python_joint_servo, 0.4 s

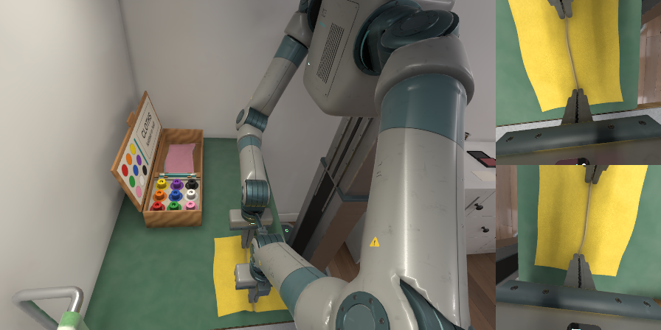R joints 26 -8 -87 81 26 -91 -4, 289 192 793, 0 0 -100, 100 1 0, 2. L joints 53 60 -122 115 31 -49 -4, 288 367 793, 0 0 -100, -100 -1 0, 2. Torso joints 938. Camera 429 639 1546, -17 -74 -65, -98 13 12
right.servo_j([0.455, -0.146, -1.515, 1.415, 0.448, -1.585, -0.069])
right.gripper.move(0.002)
left.servo_j([0.919, 1.050, -2.135, 2.013, 0.535, -0.857, -0.073])
left.gripper.move(0.002)
torso.move(0.938)

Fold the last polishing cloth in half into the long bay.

right.servo_j([0.470, -0.139, -1.522, 1.542, 0.414, -1.690, -0.009])
right.gripper.move(0.003)
left.servo_j([0.954, 1.124, -2.127, 2.131, 0.495, -0.911, -0.064])
left.gripper.move(0.003)
